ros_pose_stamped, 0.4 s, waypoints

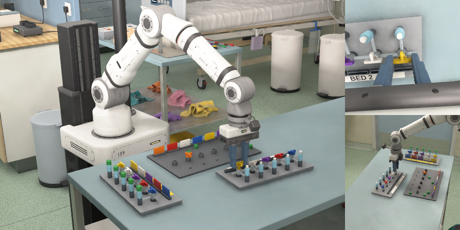R 676 45 919, 1 -1 -100, -20 -98 0, 29. Base. Camera 1713 -1031 1604, -74 59 -34, 63 77 -3
pose: {position: {x: 0.6760, y: 0.0455, z: 0.9190}, orientation: {x: 0.995, y: -0.100, z: 0.003, w: 0.003}}
gripper: {position: 0.0290}
base: {forward: 0.0000, left: 0.0000, turn_left: 0.000}

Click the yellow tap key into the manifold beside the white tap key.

pose: {position: {x: 0.6758, y: 0.0457, z: 0.9077}, orientation: {x: 0.995, y: -0.100, z: 0.004, w: 0.003}}
gripper: {position: 0.0000}
base: {forward: 0.0002, left: 0.0000, turn_left: 0.000}
